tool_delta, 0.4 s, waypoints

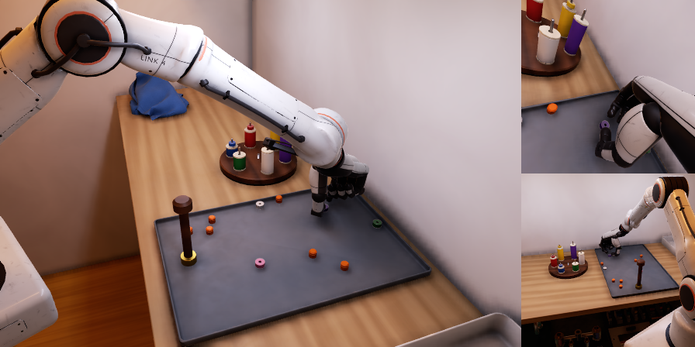R 162 589 797, 1 100 3, 52 -3 86, 12, tips 25 42 154, 25 90 157, 9 62 105, -14 57 94, -30 56 85. Base. Camera 603, 0 53 85, 100 -1 0

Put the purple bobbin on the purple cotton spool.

R500500514500500500501t500500500i500500500m500500500r500501499l500500500 B500500500
